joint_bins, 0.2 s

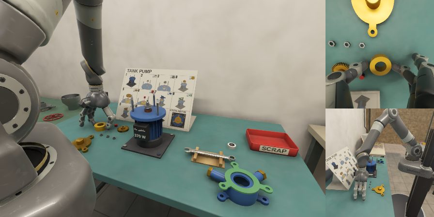R joints -30 41 26 108 -34 41 -53, 382 425 24, -2 6 -100, -37 93 6, 62, tips 0 -44 171, 30 94 176, 0 42 171, -30 94 176. Torso joints 732. Camera 104 -285 371, 66 66 -36, 70 -71 -2

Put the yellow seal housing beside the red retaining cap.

130 123 131 128 129 134 124 105 128 128 128 128 129 128 128 129 129 128 129 128 128
